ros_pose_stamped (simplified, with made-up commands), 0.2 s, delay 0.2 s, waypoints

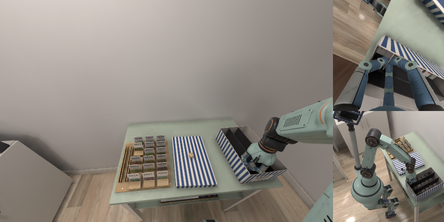R 273 -218 80, -3 -3 -100, 100 2 -3, 3, tips 0 -10 148, 8 6 147, -7 6 147. Base. Camera 62 203 622, 77 -6 -64, -8 -100 0
pose: {position: {x: 0.2728, y: -0.2179, z: 0.0802}, orientation: {x: 0.699, y: 0.715, z: -0.020, w: 0.001}}
gripper: {position: 0.0033}
thumb: {thumb_x: 0.0000, thumb_y: -0.0101, thumb_z: 0.1478}
index: {index_x: 0.0075, index_y: 0.0058, index_z: 0.1466}
middle: {middle_x: -0.0072, middle_y: 0.0059, middle_z: 0.1471}
base: {forward: 0.0000, left: 0.0000, turn_left: 0.000}

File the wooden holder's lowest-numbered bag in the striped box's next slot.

pose: {position: {x: 0.2760, y: -0.2052, z: 0.1285}, orientation: {x: 0.699, y: 0.715, z: -0.021, w: 0.002}}
gripper: {position: 0.0242}
thumb: {thumb_x: 0.0000, thumb_y: -0.0207, thumb_z: 0.1468}
index: {index_x: 0.0171, index_y: 0.0103, index_z: 0.1461}
middle: {middle_x: -0.0169, middle_y: 0.0101, middle_z: 0.1468}
base: {forward: -0.0004, left: -0.0002, turn_left: 0.000}
